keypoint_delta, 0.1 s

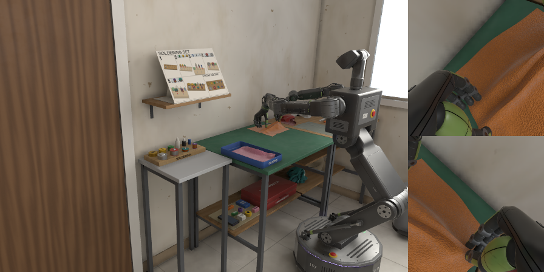R 564 654 2399, 1 100 0, -75 1 66, 0, tips 15 37 125, 22 51 126, 4 51 127, -13 47 122, -28 49 110. L 430 662 2270, 11 98 -19, 54 -22 -81, 43, tips 15 -18 125, 22 -75 126, 4 -76 125, -13 -75 122, -28 -78 109. Base. Camera 711, 0 31 95, 100 0 0

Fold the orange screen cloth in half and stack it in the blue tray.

R500495501t502521492i498489495m501492496r500500500l500501500 L488504512496503506501500498t500499500i500500500r500500500l500500500 B500500500
